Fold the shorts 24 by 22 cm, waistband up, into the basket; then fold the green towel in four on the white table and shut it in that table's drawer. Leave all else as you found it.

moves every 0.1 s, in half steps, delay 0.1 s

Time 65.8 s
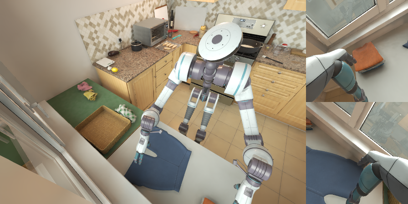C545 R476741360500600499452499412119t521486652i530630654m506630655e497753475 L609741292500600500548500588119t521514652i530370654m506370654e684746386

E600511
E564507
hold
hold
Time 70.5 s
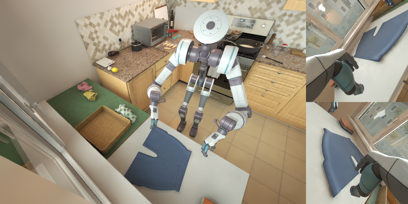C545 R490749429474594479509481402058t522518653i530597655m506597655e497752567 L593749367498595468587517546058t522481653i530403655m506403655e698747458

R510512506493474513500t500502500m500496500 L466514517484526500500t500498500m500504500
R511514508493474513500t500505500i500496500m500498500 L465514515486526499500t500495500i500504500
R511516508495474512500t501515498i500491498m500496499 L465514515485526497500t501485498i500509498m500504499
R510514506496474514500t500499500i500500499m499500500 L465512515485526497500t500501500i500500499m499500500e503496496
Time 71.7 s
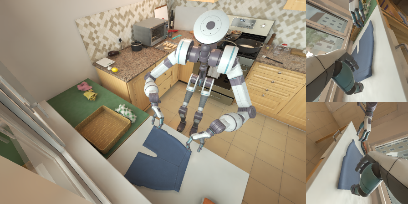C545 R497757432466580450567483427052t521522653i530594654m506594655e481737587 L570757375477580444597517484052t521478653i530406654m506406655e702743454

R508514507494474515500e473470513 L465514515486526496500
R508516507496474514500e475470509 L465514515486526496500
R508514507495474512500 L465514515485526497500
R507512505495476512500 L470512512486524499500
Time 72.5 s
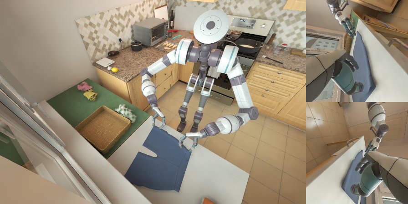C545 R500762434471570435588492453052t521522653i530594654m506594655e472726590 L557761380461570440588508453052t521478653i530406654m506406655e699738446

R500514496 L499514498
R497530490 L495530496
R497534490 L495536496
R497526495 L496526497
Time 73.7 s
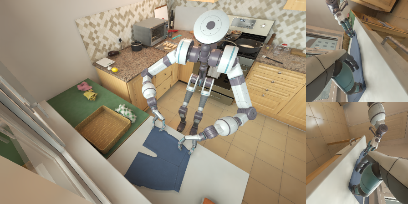C545 R500769433471570435588492453052t519522653i528594654m506594655e474728589 L557770380461570441588508453052t520478653i530406654m506406655e698741449

Rt503502500i502499500m500498499 Lt501497500i500501500m500502499
R499510498t502505500i501495500m500494500 L499504498t501494500i500504500m500506499
Rt502506500i501494500m500495500 L499508498t501495500m500505500
R497508499m500495500 Lt501496500i500504500m500504500
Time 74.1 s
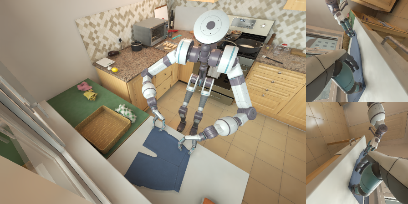C545 R500769433472570435588491453048t520523653i529593655m506591654e473728589 L557771379461570440588508453047t520475653i530407654m506409654e698741449

R497508499500500500500t501505500i501494500m500495500 Lt501496500i500505500m500504500
R497510499t501504500i501493500m500495500 Lm500505500
Rt501505500i501493500m500495500 Lt502496500i501505500
Rt501505500i501492499m500495500 L501506497501500502500t502496500i501506500m500504500
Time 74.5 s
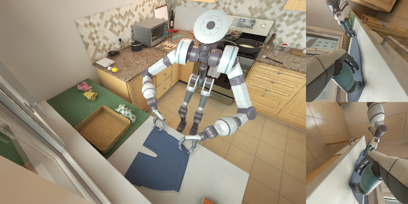C545 R501769432472570434588491453038t520529653i529590655m506585655e474728589 L557771380461570441588509452040t520472653i529409655m506415654e698741449

R496510500502500499500t501505500i501497499m500495500 Lm500505500
Rt501505500m500495500 Lt501496500i501507499
Rt501505500m500495500 Lt501496500i500502499m500505500
R498508501t502505500i501498500m500495500 Lt501496500m500505500
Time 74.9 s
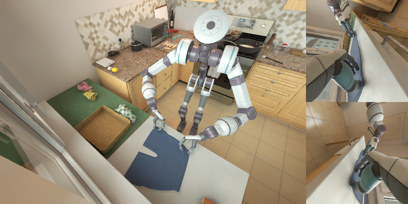C545 R500769432473570434588490453030t520534653i529590655m506579655e473728590 L557771380460570441587510452033t520469653i530411655m506420654e698741449

R498508501502500499500t502505500i501498500m500495500 L501506497502500499500t501496500m500505500
Rt501505500m500495500 Lt502496500i501500500m500505500
Rt501505500m500495500 L499506498501500502500t502496500m500505500
Rt501505500m500495500 L499506498t502496500i501500500m500505500
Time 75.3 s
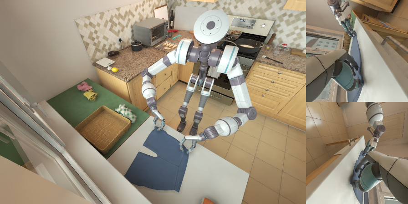C545 R500769433473570434587489453022t520539653i529590655m506573655e473728590 L557771379460570441587510453027t520465653i529410655m506426654e698741449

R500508500500500500500t501505500m500495500 Lt501496500m500505500
Rt501505500m500495500 Lt501496500m500505500
R498508501502500499500t501505500m500495500 Lt501496500m500505500
Rt502505500m500494500 L499506498503500501500t502496500m500505500
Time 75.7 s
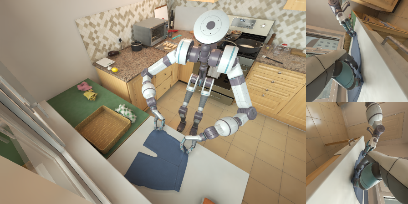C545 R500769432473570433587488453014t520544654i529589655m506567655e473728590 L557771379459570441587511453020t520461653i530409655m506432655e698741449

Rt501505500m500494500 Lt502495500m500505500
R500508500500500500500t501506499m500495499 Lt502495500m500505500
Rt501506499 L499506498500500500500t502495500m500504500
Lt501495500
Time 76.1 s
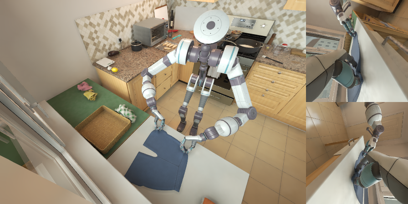C545 R500769432474570433587487453008t520548654i529589655m506562655e473728590 L557771379459570442587512453014t520458653i530409655m506437655e699741449

Lt501495500
Rt501506500 Lt501495500
Rt501504500i501498500 Lt501495500
Rt502512496i500491498m501495497 Lt501494500
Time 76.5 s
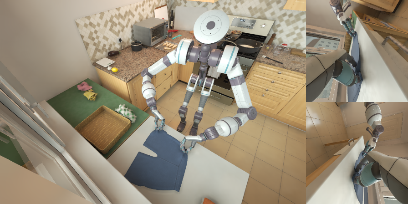C545 R500769432474569433587487453005t521551654i529589655m505562655e473728590 L557771379459570442587512453008t520453654i530409655m506439655e699741449

Rt503521491i500484496m501491495 Lt501494499
Rt504528487i500479494m501489494 Lt502496499
R498506501 L498504501t502487495i500508499m500505497
R496504502t501515492 L498502501t504478491i500515497m501509495
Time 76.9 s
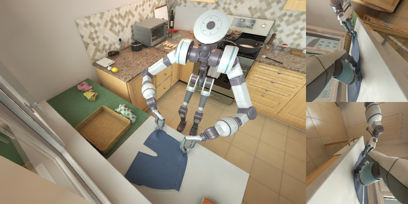C545 R501769432474569433587487453000t524564649i529583654m506555651e473728590 L557771379459570442587513453006t520449654i530409655m506438655e699741449

R496502502 Lt504473488i500519496m501511494
R498500501t501514493 L499500498
R498500501i500484496 Lt501485493
R498500501 L499500498m501503498
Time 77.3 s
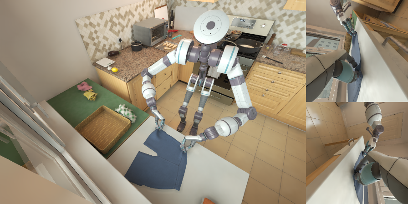C545 R500769432474570433587487453000t524565649i529583654m506553650e473728590 L557771379459570442587512453000t523436649i530415654m506446651e699741449

R498498501
L500500500t501486493
hold
L502500499
hold
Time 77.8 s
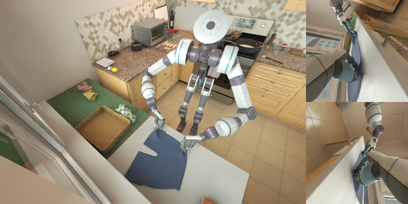C545 R500769432474570433587488453000t523564649i529583654m506553650e473727590 L557770379459570442587512453000t524435649i530415654m507446651e699741449

hold
R500498500 L500500500
hold
R501498502 L500496500
R501494502 L500494500
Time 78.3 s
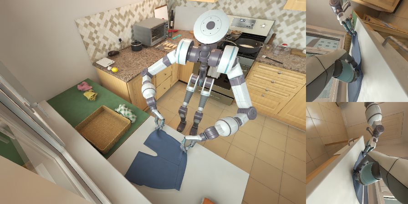C545 R500768432474570433587488453000t523564649i529583654m506553650e473727590 L557770379459570442587512453000t524435649i530415654m507446651e699741449

R499490503 L503488501
R499486503 L504484503
R500482504 L504480503
R500478504 L504478503
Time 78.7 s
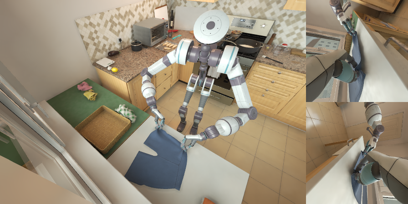C545 R500766433474570433587488453000t523564649i529583654m506553650e472727590 L557767380459570442587512453000t524435649i530415654m507446651e699740449

R500480504 L503480501
L503490501
L502498499
hold
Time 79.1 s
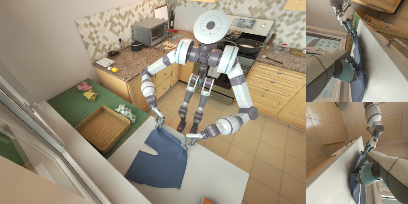C545 R500763434474570433587488453000t523565649i529583654m506553650e471725591 L558764380459570442587512453000t524435649i530415654m507446651e700739448

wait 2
R502498504 L502500504
R508496514 L508496514
R512494525 L515494524
R516492533 L518492529
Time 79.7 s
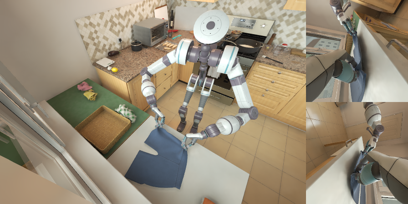C545 R501763435474570433587488453000t523565649i529583654m506553650e471725592 L558764381459570442587512453000t524435649i530415654m507446651e701739449

R516492533 L517492532
R517494532 L516494530
R516494530 L517494527
R514494529 L518496529
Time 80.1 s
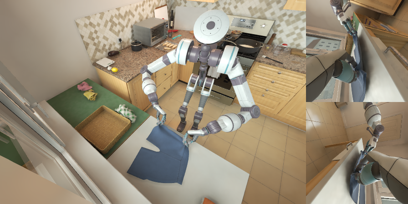C545 R504761441474570433587488453000t523565649i529583654m506553650e471722598 L562762387459570442587512453000t524435649i530415654m507446651e706739452

R514494529 L516494530
R516496530 L516496530
R516496530 L517496527
R516496530e503490526 L517496527e520502519
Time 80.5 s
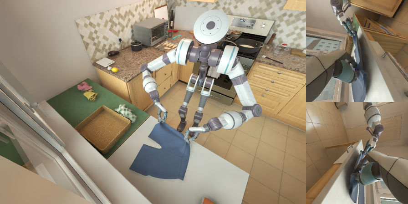C545 R507760448474570433587488453000t523565649i529583654m506553650e471720604 L565761394459570442587512453000t524435649i531415654m507446651e711738455

R514496529e505490525 L515496528
R515496528e505490525 L515496528
R515496528e502488524 L515496528
R515496528e502488524 L515498528
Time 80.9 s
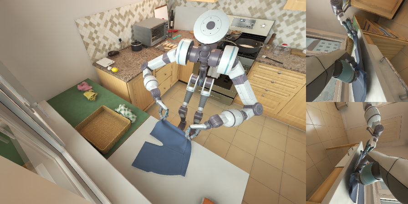C545 R511759454474570433587488453000t523565649i529583654m506553650e472718609 L569760400459570442587512453000t524435649i531415654m507446651e715738459

R514498529e503488526 L516498525
R515498528e505486525 L516496525
R515498528e504486523 L515500528
R515498528e504486523 L514498526
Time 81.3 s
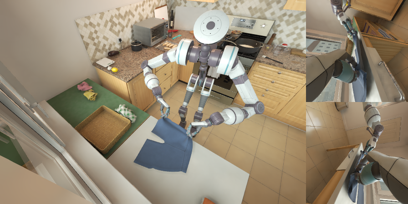C545 R514758460474570433587488453000t523565649i529583654m506553650e473715615 L572759406459570442587512453000t524435649i531415654m507446651e720737462

R514500529e504488523 L514500526
R513496527e504486523 L514496526
R514498526e505488522 L514500526
R514498526e505488522 L514498526
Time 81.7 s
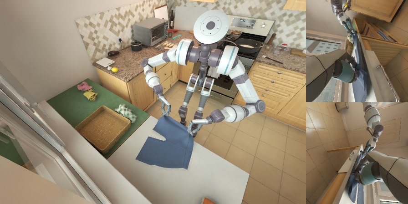C545 R517758466474570433587487453000t523565649i529583654m506553650e474712620 L575759412459570442587512453000t524435649i531415654m507446651e724737466

R513500525e505490522 L513502525
R509500516e503494514 L509500516
Re500496504
hold
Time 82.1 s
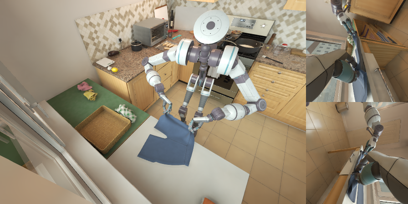C545 R520758470474570433587488453000t523565649i529583654m506553650e475711624 L577759416459570442587512453000t524435649i531415654m507446651e727736469

hold
hold
hold
hold
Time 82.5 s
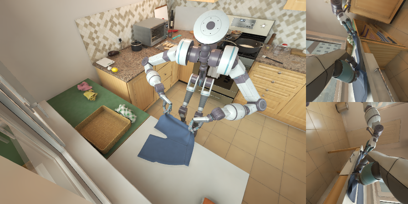C545 R520758470474570433587488453000t523565649i529583654m506553650e475710624 L578759417459570442587512453000t524435649i531415654m507446651e727736469

R498500501
hold
R499496498502500499500 L499498498502500499500
R498478492507498496500 L501494497505500497500
R494464485511498494500e474486469 L500490496511502494500
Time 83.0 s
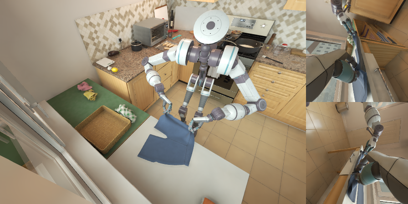C545 R520758470474570434587488452000t523565649i529583654m506553650e474710623 L577759416459571442587512453000t524435649i531415654m507446651e727736469

R492458482512498493500e474488464 L499488494512502493500
R491460480512498493500 L499488494512502493500
R491458480512498493500 L500488496512502493500
R491460480512498493500 L500488496512502493500
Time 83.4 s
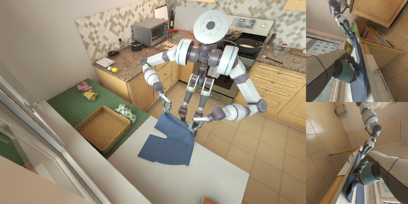C545 R519750467478576439587488453000t523565649i529583654m506553650e469708616 L577757416461577449587512453000t524435649i531415654m507446651e725734463

R490462478512498493500 L499488494512502493500
R489462476512498493500 L498488492514502492500
R488464475512498493500 L498488492512502493500
R487466473514498492500 L496488493512502493500
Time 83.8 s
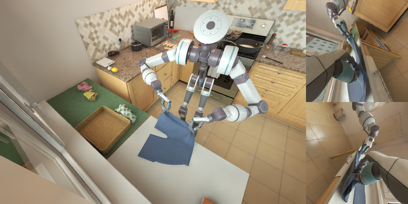C545 R517742463483583447587488453000t523565649i529583654m506553650e464707607 L577755415465583457587512453000t524435649i531415654m507446651e722732457

R487466473515498490500 L496488493514502492500
R487466473515498490500 L497488490516502491500
R486466471516498491500 L497490490518502490500
R485466469516498491500 L495488491518502490500
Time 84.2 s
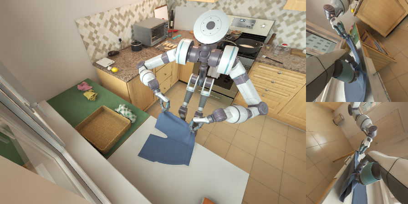C545 R514735457489589455587487453000t523565649i529583654m506553650e462709596 L577752414469589465587512453000t524435649i531415654m507446651e718731451

R484468467516498491500 L494488489518502490500
R483470466516498491500 L493490488516504491500
R482470464518498490500 L493490488516504491500
R482470464518498490500 L495488487518502490500
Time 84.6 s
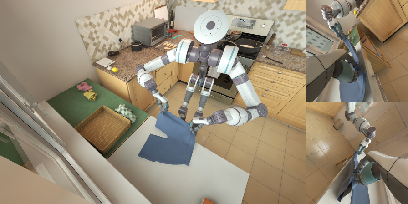C545 R512729452495593465587487453000t523565649i529583654m506553650e460711582 L576751412474594476588512453000t524435649i530415654m507446651e712729445

R482470464516498491500 L495490487518502490500
R484476467514498492500 L496492489514502492500
R491486480 L497494495
R497494495 L499496498502500499500
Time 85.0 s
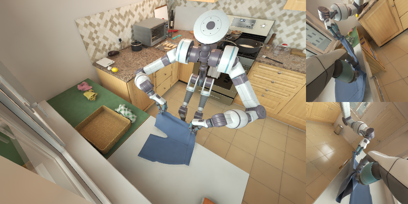C545 R508722444502598478587487453000t523565649i529583654m506553650e459711567 L575749410481598489587512453000t524435649i530415654m507446651e706728439

hold
L501500502500500500500
hold
hold
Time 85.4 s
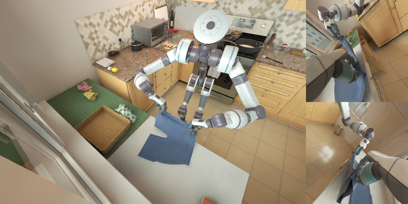C545 R508722443503598478587487453000t523565649i529583654m506553650e459711566 L575748410481598490587512453000t524435649i530415654m507446651e705728439

hold
B503500500
B512500500
B526500500
